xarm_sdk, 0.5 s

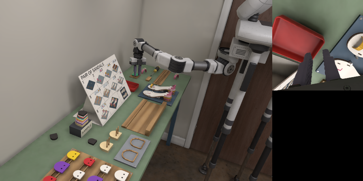R 804 91 108, -10 11 -99, -73 -69 0, 21. Base. Camera 309 1489 761, 29 -83 -47, -92 -38 11
arm.set_servo_cartesian([803.7, 91.0, 108.0, 179.8, 8.5, -46.7])
arm.set_gripper_position(161)
base.move(0.0, 0.0, 0.0)

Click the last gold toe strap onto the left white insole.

arm.set_servo_cartesian([917.3, 135.3, 97.8, 180.0, 17.1, -95.4])
base.move(0.1, 0.2, 0.0)
